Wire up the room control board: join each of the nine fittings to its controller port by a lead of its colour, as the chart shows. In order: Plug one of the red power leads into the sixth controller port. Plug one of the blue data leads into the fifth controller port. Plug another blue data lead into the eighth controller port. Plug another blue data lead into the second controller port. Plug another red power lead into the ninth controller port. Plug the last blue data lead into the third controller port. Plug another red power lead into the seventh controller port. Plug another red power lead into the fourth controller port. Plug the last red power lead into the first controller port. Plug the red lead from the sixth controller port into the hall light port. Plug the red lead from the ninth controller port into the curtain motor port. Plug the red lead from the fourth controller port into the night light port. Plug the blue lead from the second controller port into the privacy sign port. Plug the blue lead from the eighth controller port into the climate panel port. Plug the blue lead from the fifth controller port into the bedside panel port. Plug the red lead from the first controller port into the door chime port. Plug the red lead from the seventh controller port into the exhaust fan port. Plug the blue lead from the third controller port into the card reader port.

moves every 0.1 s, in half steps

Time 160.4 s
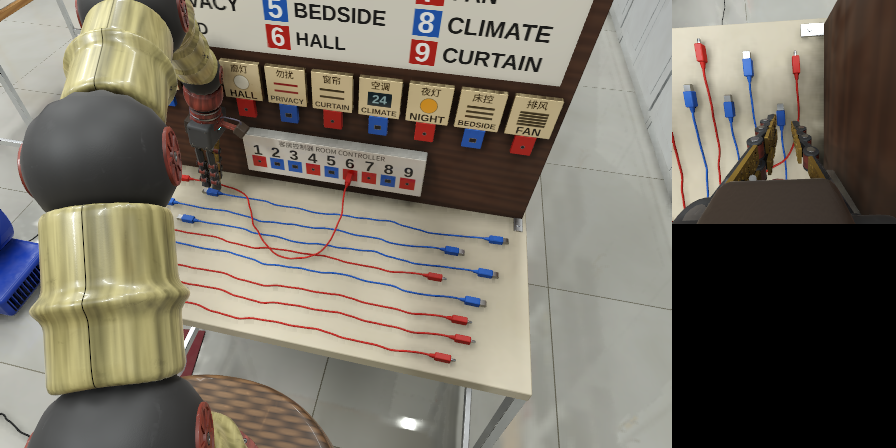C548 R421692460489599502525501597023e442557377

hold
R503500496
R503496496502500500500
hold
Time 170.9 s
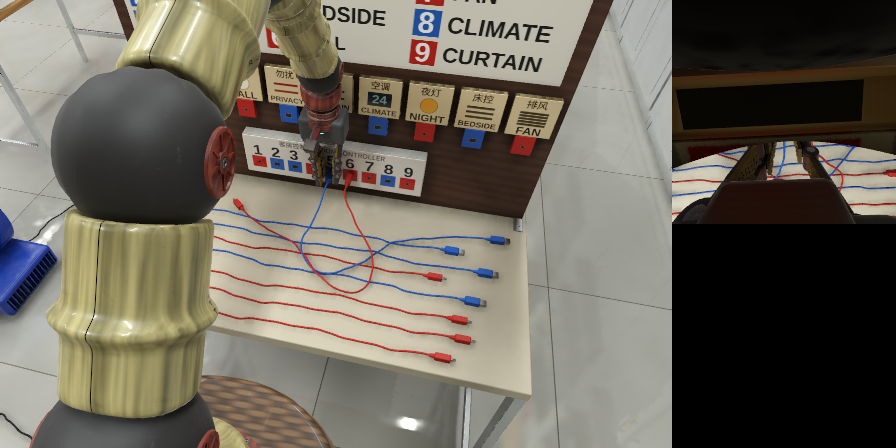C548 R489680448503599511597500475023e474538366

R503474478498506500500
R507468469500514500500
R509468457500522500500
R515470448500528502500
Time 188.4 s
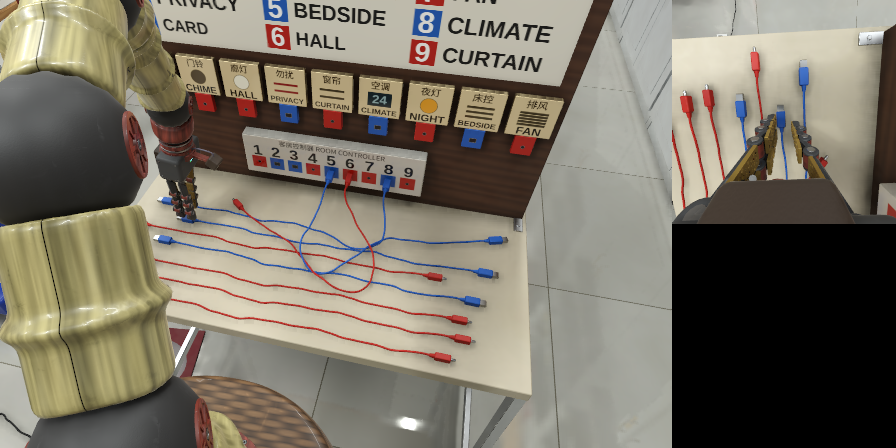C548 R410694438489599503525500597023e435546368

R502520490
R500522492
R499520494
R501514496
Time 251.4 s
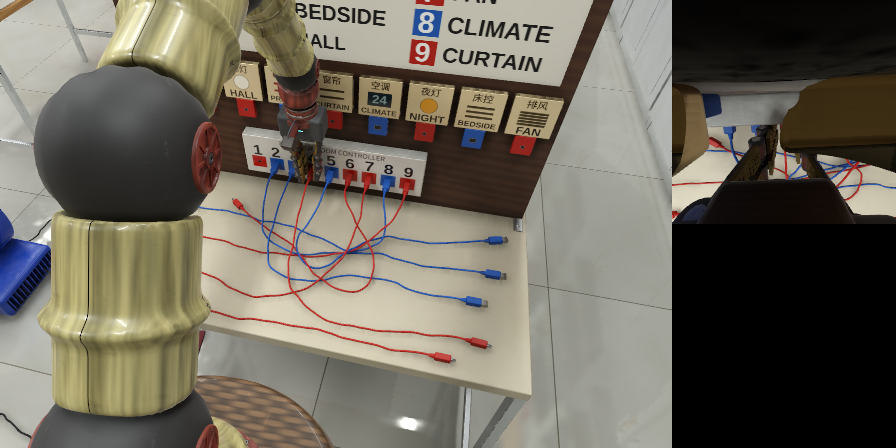C548 R479680451503599511597500475020e468540367

R492476482500496500500
R483468474498490500500
R469464463500482500500
R453466451500474502500
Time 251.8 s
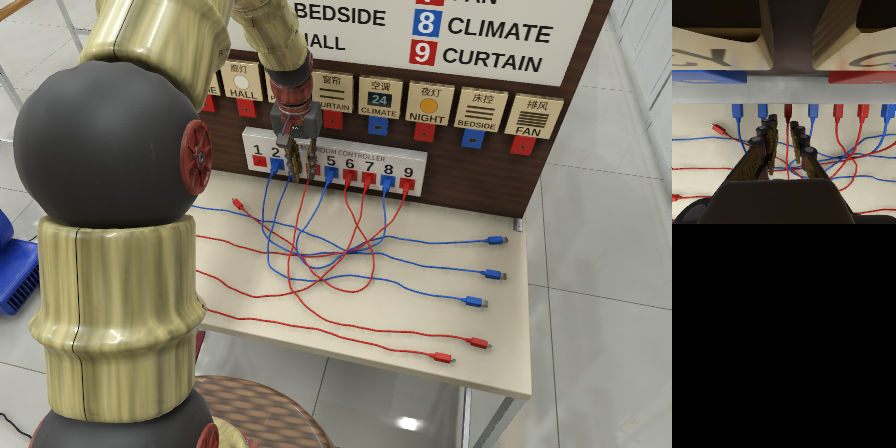C548 R475675446503599511598500482020e466533362

R438474444500468502500
R430482442500464500500
R422492445498464500500
R417496450498462500500
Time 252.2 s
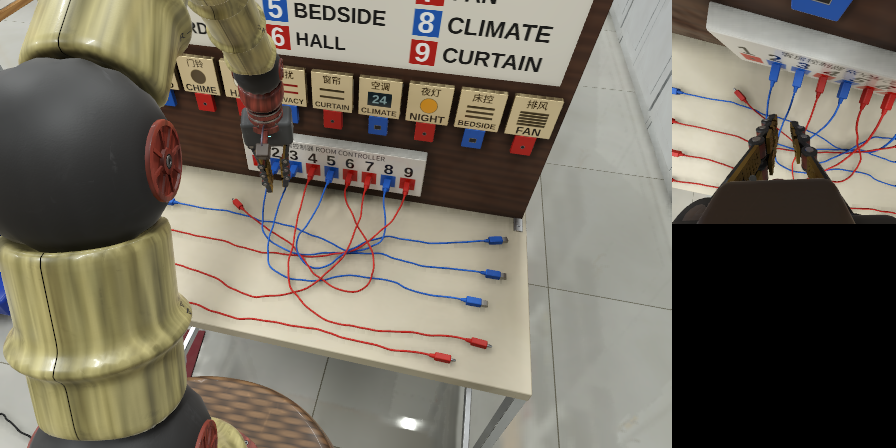C548 R460672435500599512600499507020e459525355

R414500453500462502500
R414502453500462502500
R414500453500462502500
R414500453500462502500
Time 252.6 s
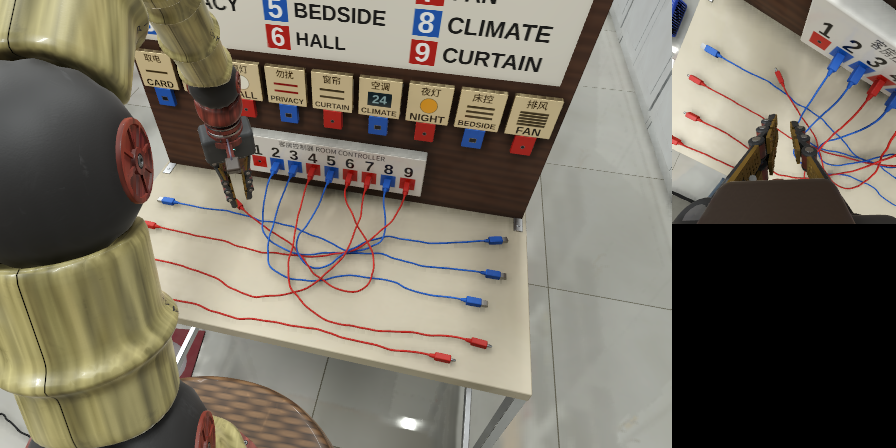C548 R442672425497599512594499535020e450522351

R412502451498462502500
R412500453500462502500
R413500455500462502500
R414502453500462502500
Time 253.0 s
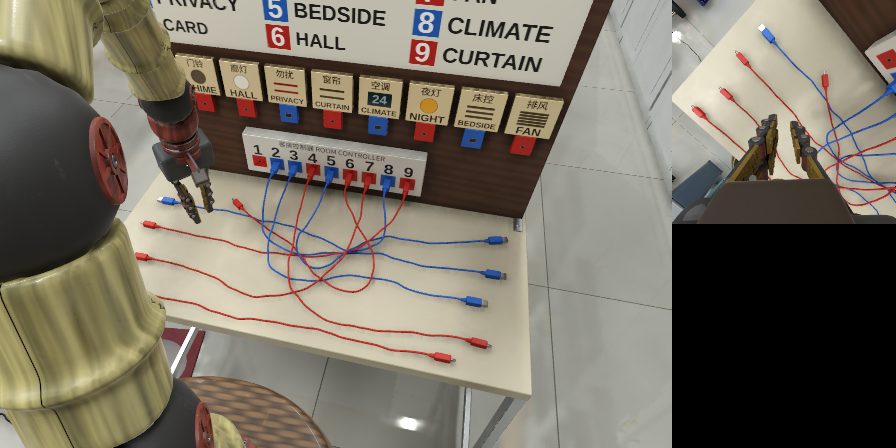C548 R423673415494599510580499559020e441521347

R414502451500462502500
R414500453500462502500
R414502453500462502500
R414508453500462502500
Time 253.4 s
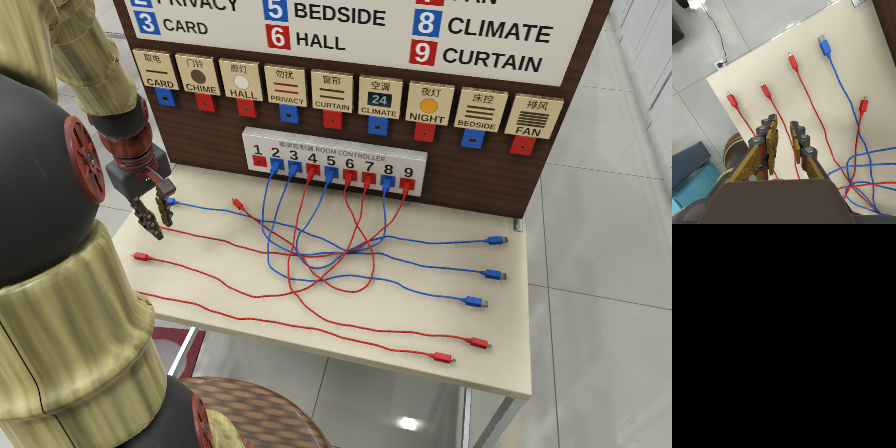C548 R404674406491599508561499579020e432520343

R418516452500462502500
R422524451500462502500
R430536453500464502500
R439546459500470502500
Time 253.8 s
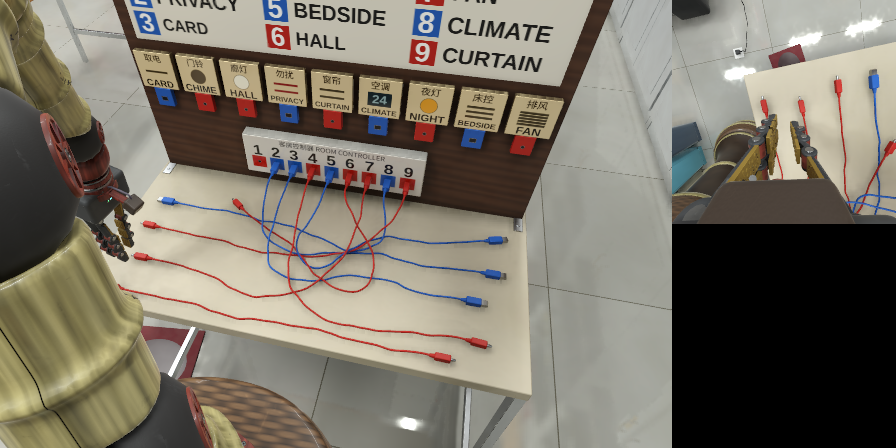C548 R388680396490599505537499593020e422524342

R455550470500476502500
R470550477500484502500
R484538486499492504500
R497526493
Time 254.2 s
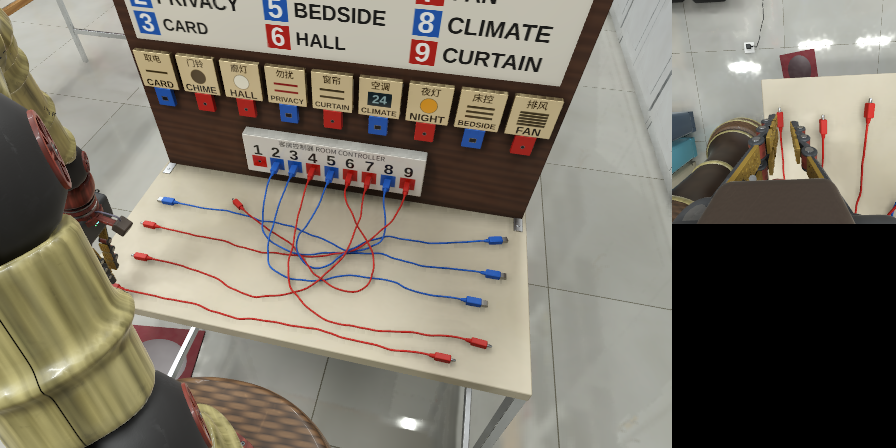C548 R380691391489599503525500597020e415531344

R502512498
R502504498500500500500
hold
hold
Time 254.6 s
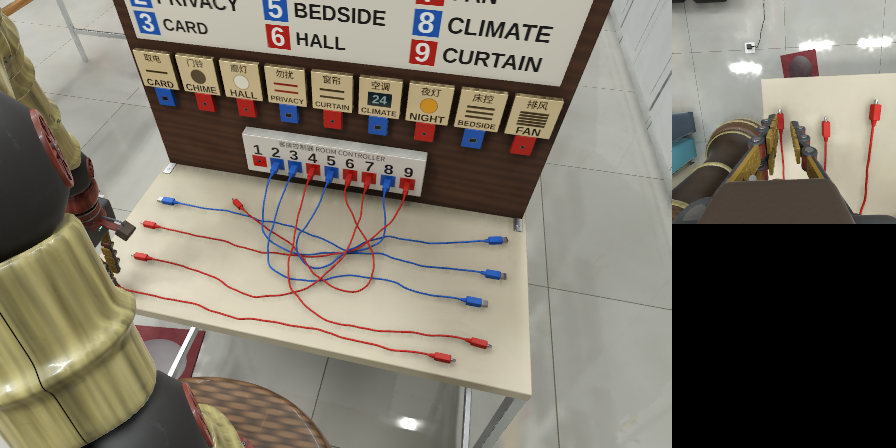C548 R380693391488599503524500597020e415533345

R503500495
R504506493
R506514491
R506518491
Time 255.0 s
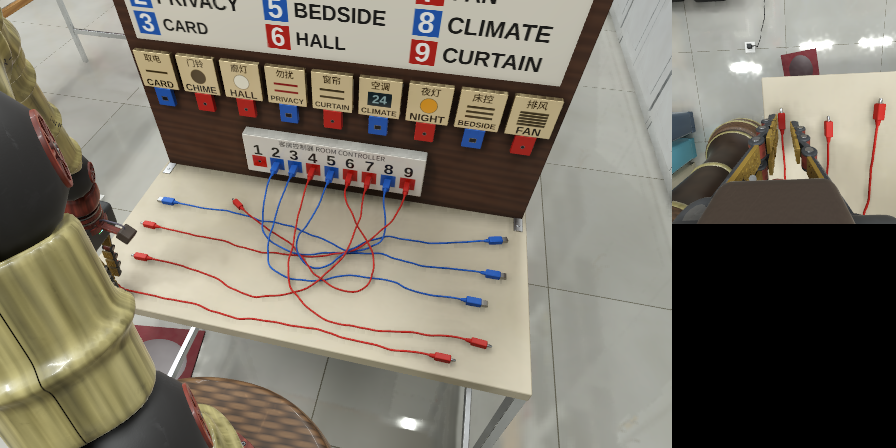C548 R381695390489599503524500597020e415534346

R504522491
R504520493
R504516493
R503508496
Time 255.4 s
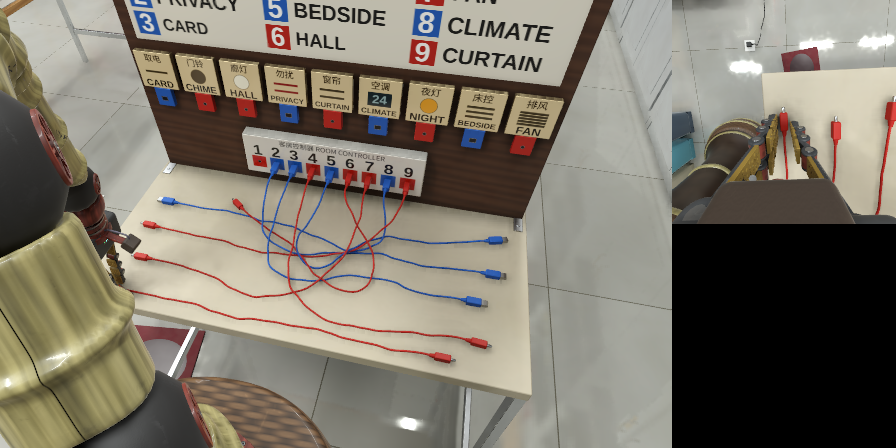C548 R381700389489599503524500597020e414537347

hold
hold
R500498498502502500480
hold
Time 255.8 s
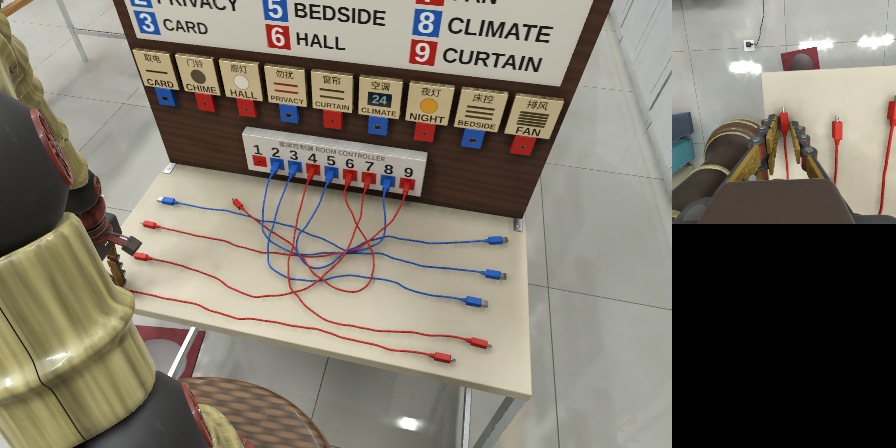C548 R381700389489599503525500597020e414538347

hold
hold
hold
hold
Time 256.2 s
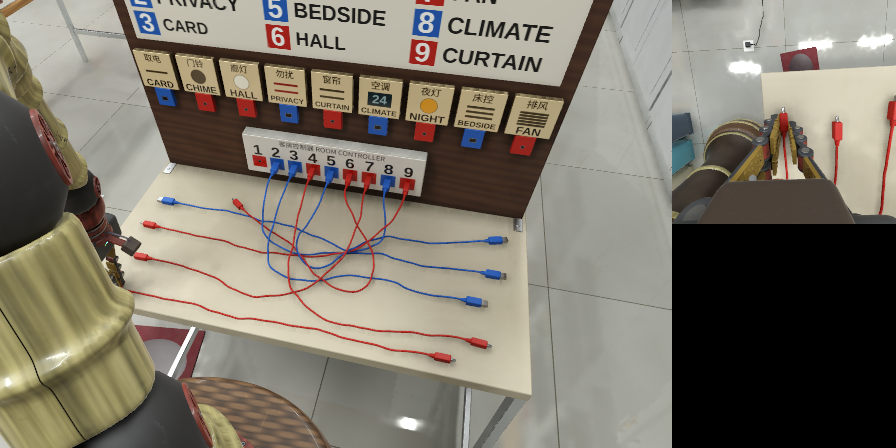C548 R381700389489599503525500597013e413538347

hold
R502496498
hold
hold
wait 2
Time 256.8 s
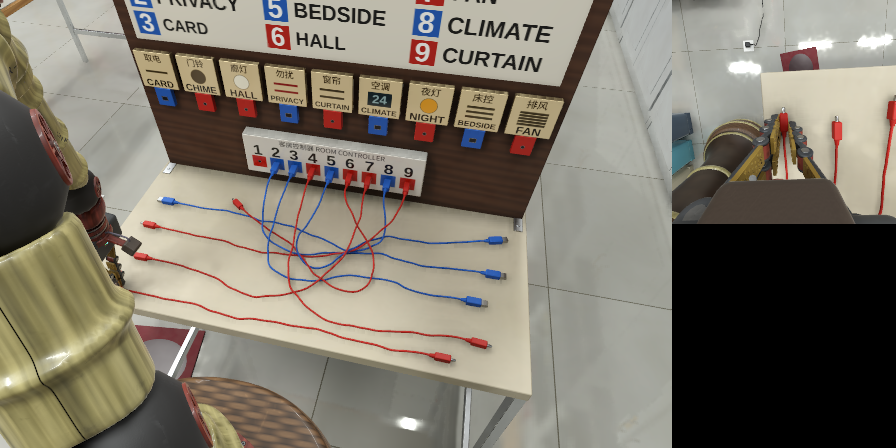C548 R381700389489599503525500597012e414538347

R503488496
R507478495
R513464495500506502500
R520452494500514500500
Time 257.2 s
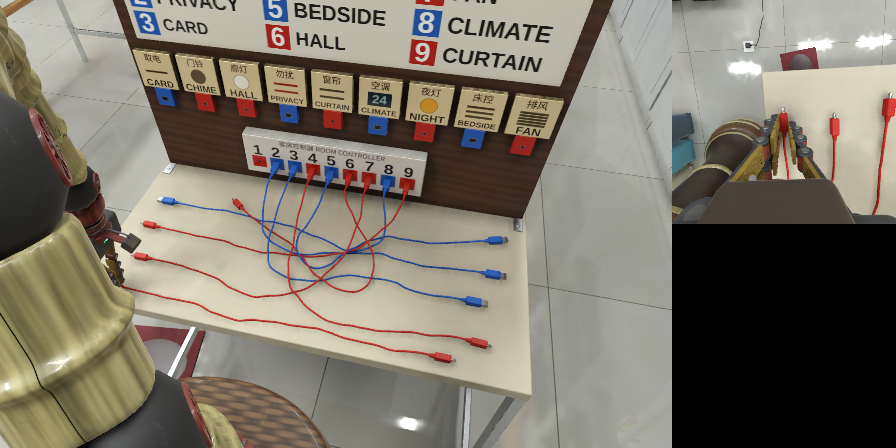C548 R382697388488599504527500596012e415534345

R527440498500522500500
R532436503498530500500
R540446513498534500500
R545458528500536498500
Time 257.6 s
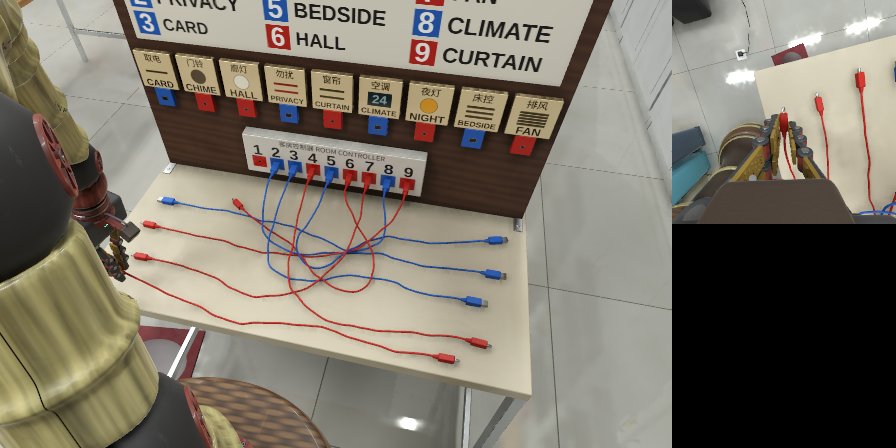C548 R389685390489599506546500589012e421525341

R551472541500538498500
R555480550500538500500
R557484557500538500500
R557484557500536498500
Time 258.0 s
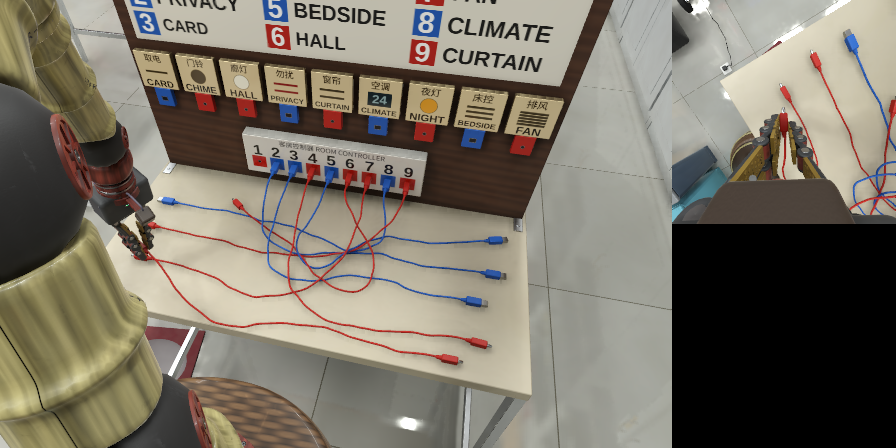C548 R398681399490599508566500575012e428523344

R555484559500536498500
R555484559500538498500
R557486557500538498500
R557484559502538498500
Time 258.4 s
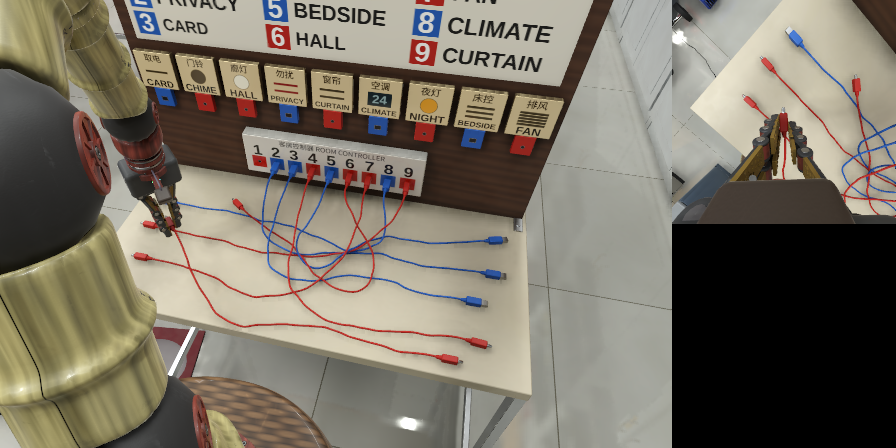C548 R411678413494599510586500552012e434524349

R557486557502538498500
R557484559502538500500
R555484557500536500500
R555486557500536498500
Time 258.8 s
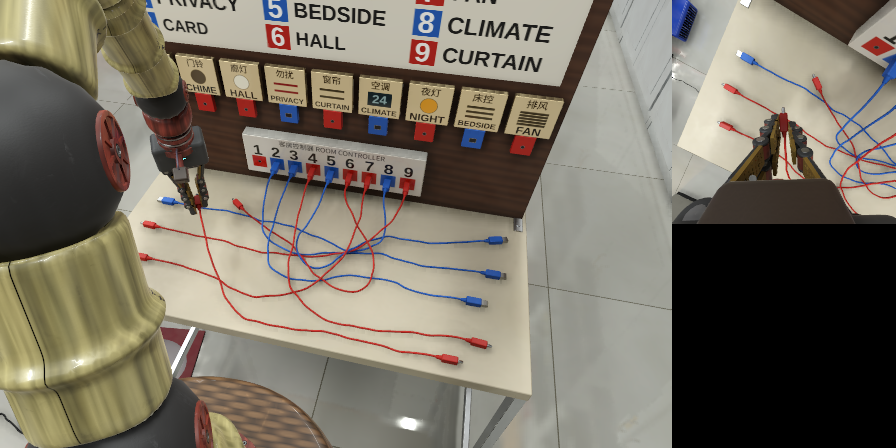C548 R423676426496599511596501526012e440526353

R555488557502538498500
R556492555502538498500
R556498553502538498500
R557508551500536498500
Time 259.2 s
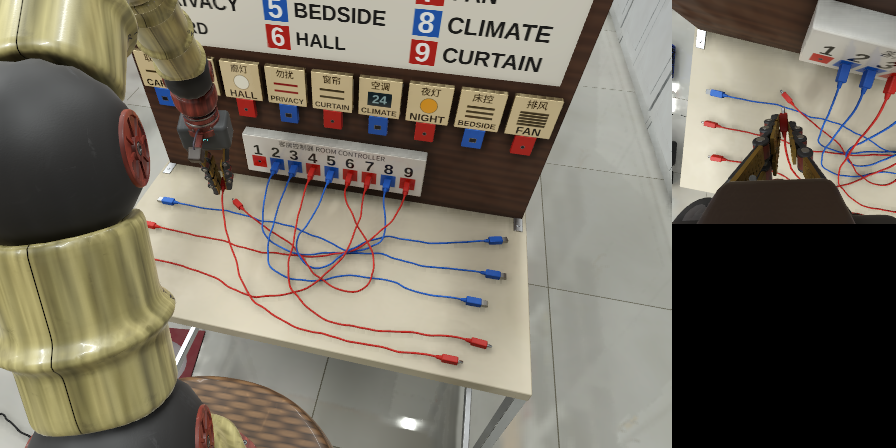C548 R434675439500599512600500498012e445530359

R551518548500532500500
R545520550502526500500
R535516546502518500500
R525512538502510498500
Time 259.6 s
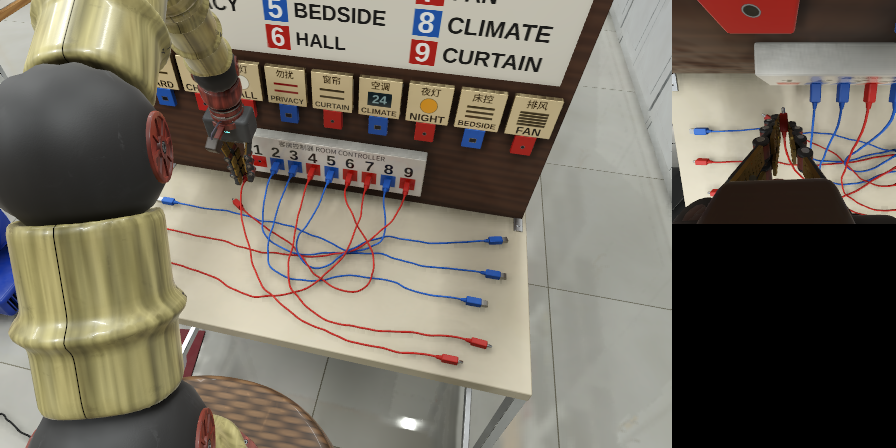C548 R443679448502599511598500480012e449538366

R515506528502504498500
R507500516
R505498507
R502496500
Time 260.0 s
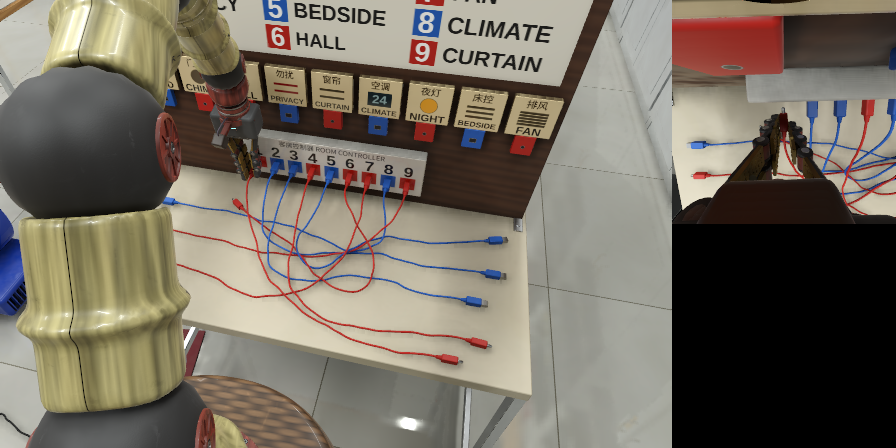C548 R446681454503599512597499477012e450541368

hold
hold
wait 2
R504498501500502500500
R505498505
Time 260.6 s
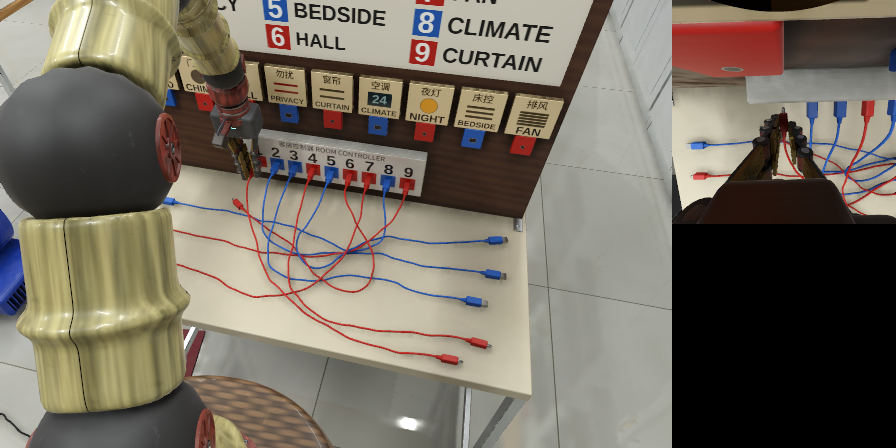C548 R446681455503599512597499477012e450541368

R505498505
R503496505
R503496507
R504494509
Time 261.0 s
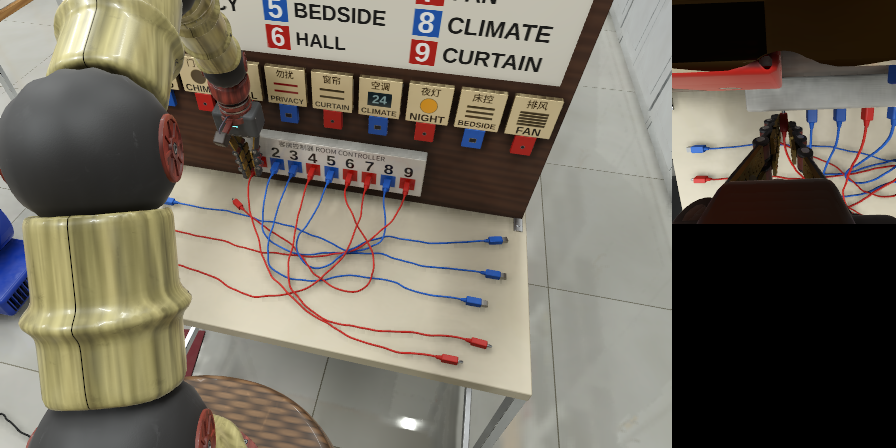C548 R446681456503599512597499476012e450542369

R504494509
R504494509502500500500
R503494513
R505492515504500501500
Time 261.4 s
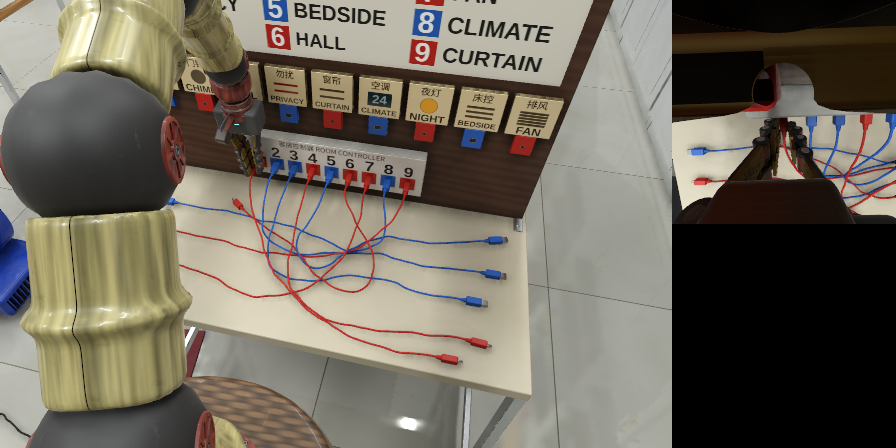C548 R447681458503599511597499476012e450544370

R505492517
R506490520506498501500
R506490522
R505490524508500500500
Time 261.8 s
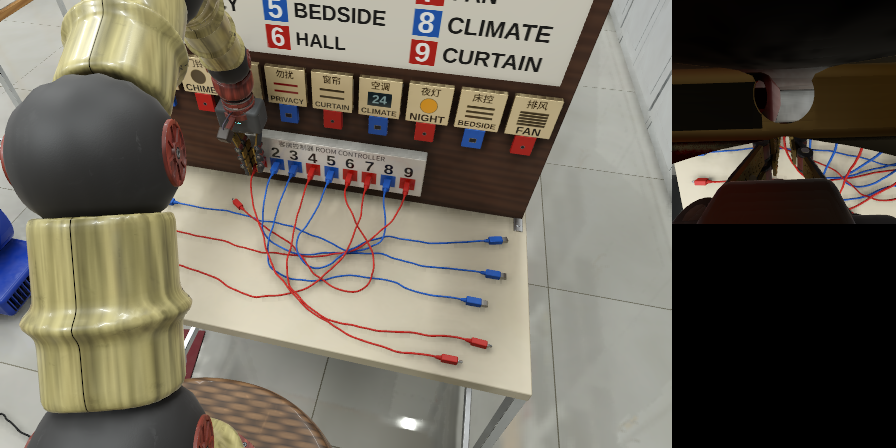C548 R447681459503599512597500477012e451545371

hold
R503490513
R502492511504500501500
R501494504502500500500
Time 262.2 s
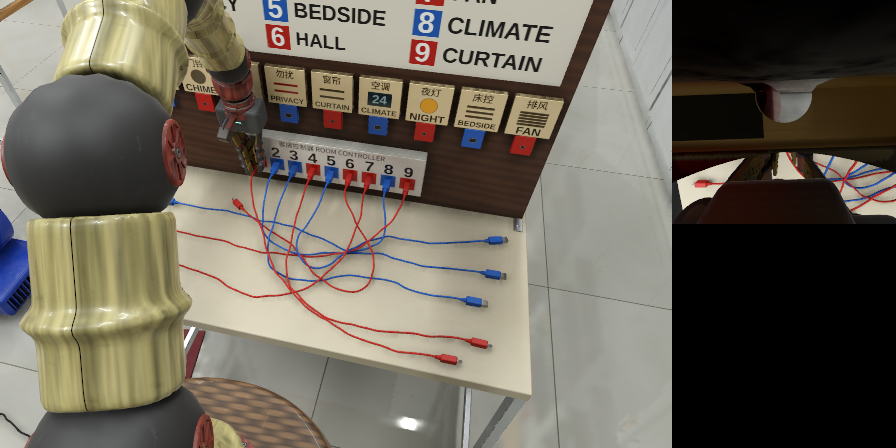C548 R447681459503599512597500476012e451545371

R502496500500500500500
R501498496
R499500494498500500500
hold
